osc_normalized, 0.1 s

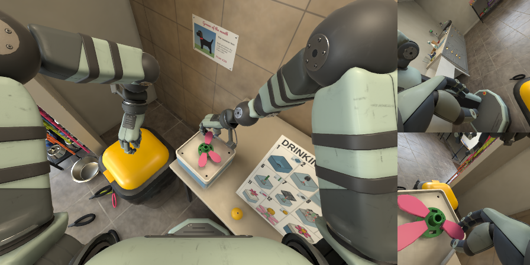R 467 -42 155, 4 0 -100, 48 88 2, 24, tips 12 21 104, 20 59 105, 5 57 105, -8 36 48. L 388 200 230, 1 0 -100, 96 -28 1, 34, tips 12 -16 105, 20 -63 105, 6 -63 105, -9 -34 55. Base. Head 0 57. Camera 125 0 700, 54 0 -84, 0 -100 0

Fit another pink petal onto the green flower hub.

[0.002, 0.002, -0.004, 0.000, 0.000, 0.000, 0.76, 0.000, 0.000, 0.000, 0.000, 0.000, 0.000, 0.000, 0.000, 0.000, 0.000, 0.000, 0.000, 0.000, 0.000, 0.000, 0.000, 0.000, 0.000, 0.16, 0.000, 0.000, 0.000, 0.000, 0.000, 0.000, 0.000, 0.000, 0.000, 0.000, 0.000, 0.000, 0.000, 0.000, 0.000, 0.000, 0.000]
